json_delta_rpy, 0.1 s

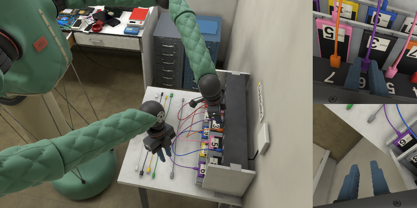R 744 -318 237, 26 -17 -95, 55 84 0, 21. L 928 -69 195, 31 1 -95, -3 100 0, 15. Base. Camera 842 -772 1080, -17 63 -76, 97 23 -3

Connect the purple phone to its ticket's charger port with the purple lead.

{"right": {"position": {"x": -0.5, "y": 0.0, "z": 0.4}}, "left": {"position": {"x": 4.0, "y": 0.0, "z": 1.2}, "grip": 0.00}}
